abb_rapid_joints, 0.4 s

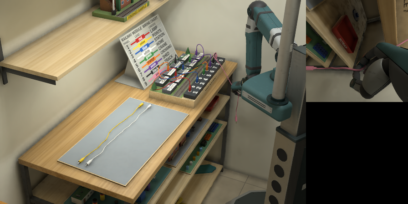R joints 18 69 123 -59 -44, 472 -148 728, 14 -48 -87, 96 27 0, 0, tips 17 41 107, 20 52 108, 6 44 68. Torso joints 697. Base. Camera -1200 1541 2102, 71 -47 -52, -55 -84 0
MoveAbsJ [18.1,68.6,123.4,-58.5,-43.7], vmax, fine, tool0;
g_MoveTo 0.0;
Set_thumb [17.1,41.2,106.8];
Set_index [19.6,51.9,108.3];
Set_middle [6.0,43.7,68.4];
Set_torso [697.2];
Set_base [0.0,0.0,0.0];

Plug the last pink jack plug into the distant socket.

MoveAbsJ [18.5,68.2,122.7,-56.6,-42.1], vmax, fine, tool0;
Set_thumb [16.6,32.7,107.9];
Set_index [18.1,61.9,108.3];
Set_middle [6.0,43.7,70.9];
